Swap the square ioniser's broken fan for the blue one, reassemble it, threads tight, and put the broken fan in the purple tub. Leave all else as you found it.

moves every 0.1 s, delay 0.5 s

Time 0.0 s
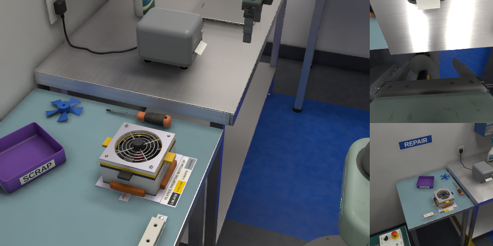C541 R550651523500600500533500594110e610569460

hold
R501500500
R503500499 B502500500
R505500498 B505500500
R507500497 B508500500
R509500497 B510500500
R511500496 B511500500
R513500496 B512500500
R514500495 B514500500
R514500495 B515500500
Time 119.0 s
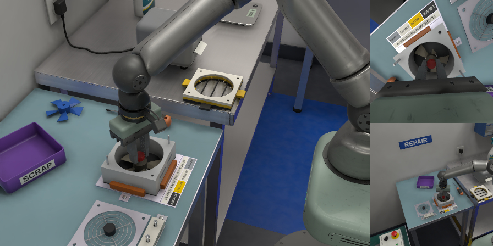C541 R477686438500600500444500417022e550593480

hold
R500500499500523500513
R500500499500546500500
R500500500500554500500
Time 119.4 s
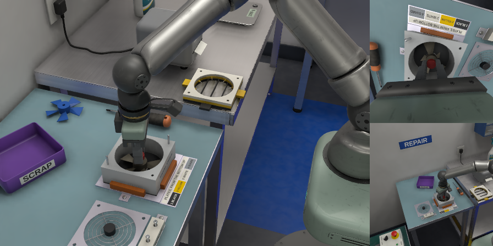C541 R477686438500600500498500400022e549597484

R500500501500555500500
R500500500500554500500e505491485
R500500500500554500500
R501500501500554500500
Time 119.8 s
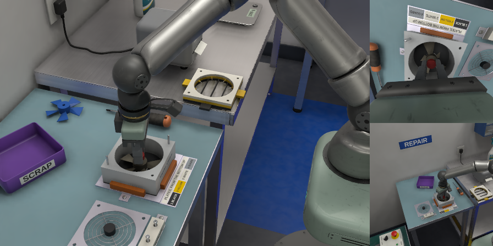C541 R477686437500600500476500403035e549594480

R500499500501554500500
R500500500501554500500
R500500500500554500500
R500500500500554500500
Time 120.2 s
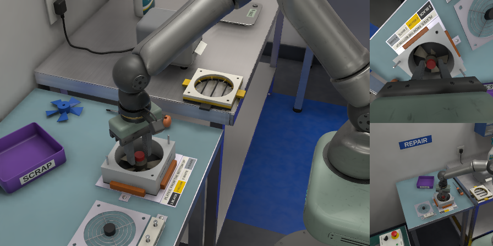C541 R477686437500600500412500452035e551590473

R500500500500555500500
R500500500500554500500
R500500500500554500500
R500500500500554500500
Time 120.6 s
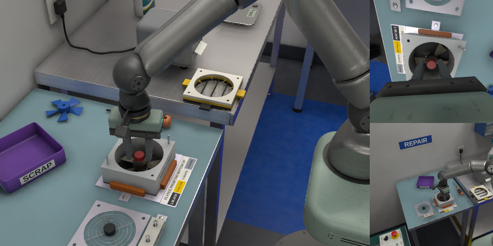C541 R477686437500600500406500533035e553586465

R500500500500554500500e502497489
R500500500500554500500
R500500500500555500500
R500500499500555500500
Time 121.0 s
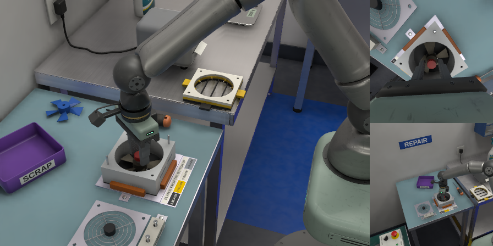C541 R477686438500600500461500592035e554584458

R500500500500554500500
R500500500500554500500
R500500500500554500500
R500500500500554500500
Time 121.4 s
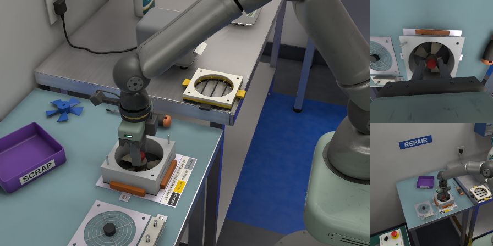C541 R477686438500600500532500595035e555583454

R500500500500554500500
R500500500500554500500
R500500500500554500500
R500500500501554500500
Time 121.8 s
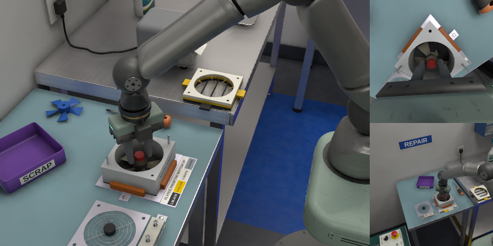C541 R477686437500600500592500540035e555583448

R500500500501551500500e501501490
R500500500500532500500
R500500501500509500465
R500500500500479500500
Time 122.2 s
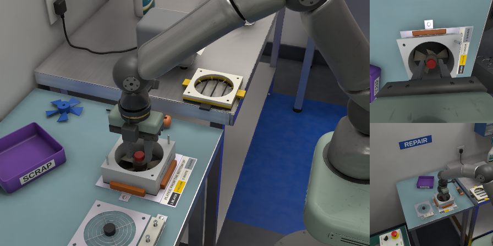C541 R477686437500600500591500459035e556583442

R500500499500456500500
R500500500500447500500
R500500500500446500500
R500500500500445500500
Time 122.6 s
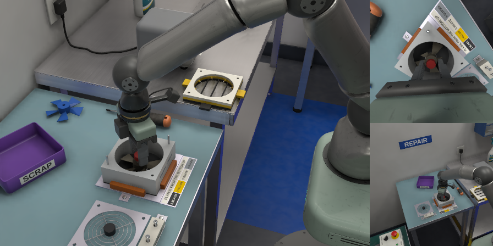C541 R477686438500600500544500410033e556583437

R500500499500445500500
R500500499500446500500
R500500499500446500500
R500500500500445500500
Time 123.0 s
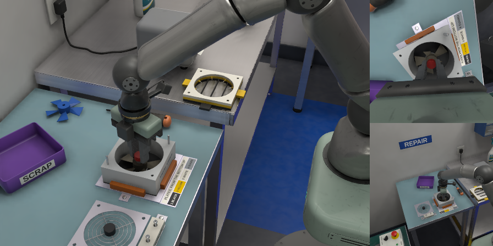C541 R477686438500600500584500445022e556583441

R500500500500445500500
R500500500500446500500
R500500499500446500500
R500500499500446500500
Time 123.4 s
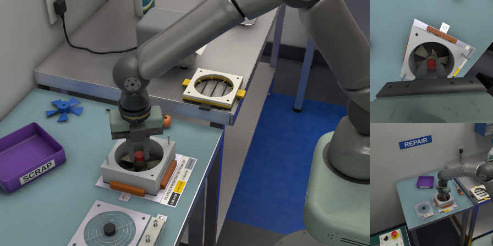C541 R477686438500600500597500525022e555583447

R500500500500446499500e497503518
R500500500500445499500
R500500500500445500500
R501500499500446500500
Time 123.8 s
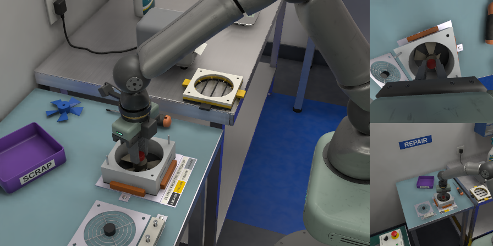C541 R477686438500600500536500593022e555583454

R500500500500446500500
R500500500500445500500
R500500500500445500500
R500500500500446500500
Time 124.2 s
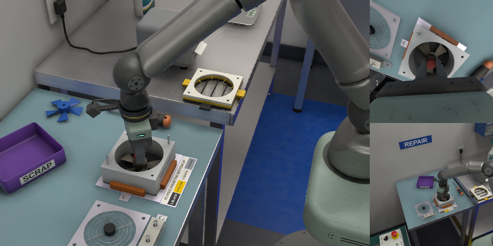C541 R477686438500600500465500594022e554584459

R500500500500446500500
R500500500500446500500e496510519
R500500500500445500500
R500500500500445500500
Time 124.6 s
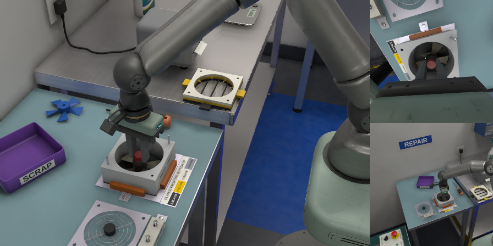C541 R477686437500600500407500537022e553586466

R500500500500446500500
R500500500500446500500
R500500499500449500500
R500500499500469500500
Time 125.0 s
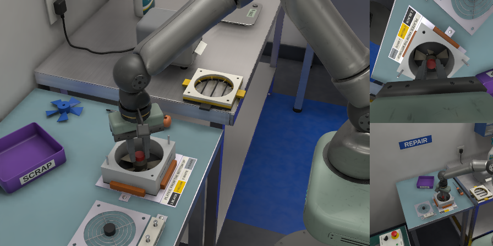C541 R477686437500600500410500456022e551590474

R500500499500489500500
hold
hold
R500500500500524500513
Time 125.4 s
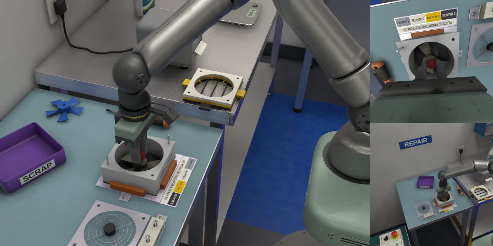C541 R477686438500600500472500404022e550595481

R500500500500547500500e504490487
R500500499500554500500
R500500500500555500500
R500500500501554500500
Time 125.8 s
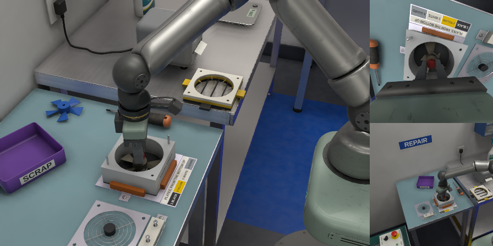C541 R477686438500600500500500400022e549597484

R500500500500554500500
R500500500500554500500
R500500500500554500500
R500500500500555500500
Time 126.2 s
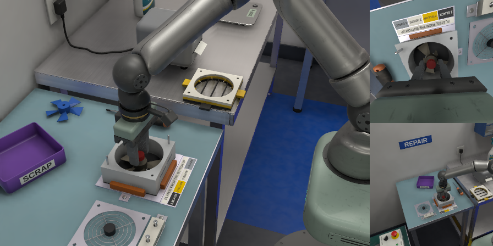C541 R477686437500600500439500421035e551592477

R500499500500554500500
R500500500500554500500e502495487
R500500500500554500500
R501500500500554500500
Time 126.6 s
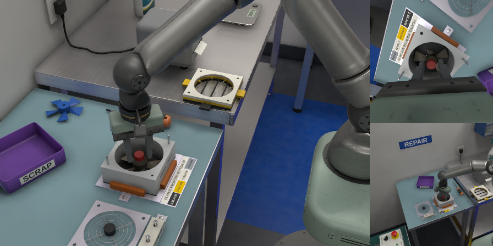C541 R477686437500600500402500481035e552588471

R500500500500554500500
R500500500500554500500
R500500500500555500500
R500500500500554500500
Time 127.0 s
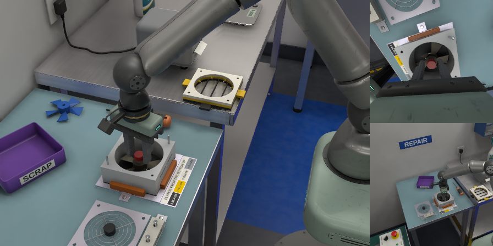C541 R477686437500600500420500560035e553585464

R500500500500554500500
R500500500500555500500
R500500500500554500500
R500500500500554500500
